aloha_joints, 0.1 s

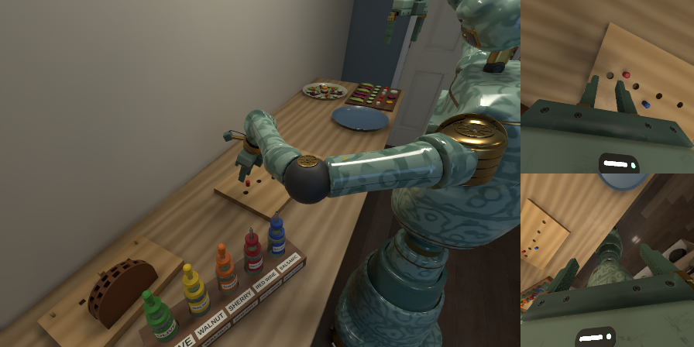R joints 164 57 -115 107 -105 147 -155, 310 -302 461, 0 0 -100, -56 -83 0, 110. L joints 88 47 -88 89 -136 90 27, 580 289 118, 30 5 -95, 16 -99 0, 31. Torso joints 386. Base. Camera 131 814 653, 47 -64 -61, -82 -58 -2
[1.532, 0.819, -1.544, 1.552, -2.366, 1.563, 0.477, 0.28, 2.862, 0.999, -2.010, 1.872, -1.836, 2.574, -2.701, 1.00, 0.386, 0.000, 0.000, 0.000]

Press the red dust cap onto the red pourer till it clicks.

[1.497, 0.686, -1.551, 1.445, -2.424, 1.566, 0.608, 0.28, 2.861, 0.999, -2.009, 1.872, -1.834, 2.574, -2.700, 1.00, 0.386, 0.000, 0.000, 0.000]
